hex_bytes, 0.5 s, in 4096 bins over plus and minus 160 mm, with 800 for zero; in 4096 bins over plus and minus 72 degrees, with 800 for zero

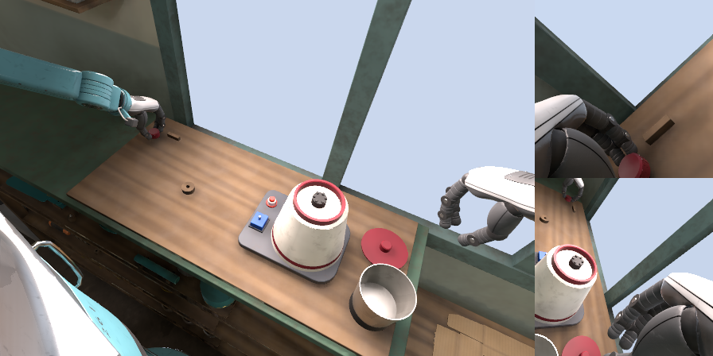R 292 361 228, 0 100 0, -30 0 95, 14, tips 15 32 125, 24 61 125, 6 61 125. L -283 614 672, 1 100 3, -45 3 -89, 24, tips 15 -28 124, 23 -67 125, 7 -67 125. Base. Camera 657, 5 76 64, 100 -7 0

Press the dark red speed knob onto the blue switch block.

800800800800800800D8F800800800800800800800800800D3497E6D6807802852E927F883E81380D7CE8178027DB813800800800
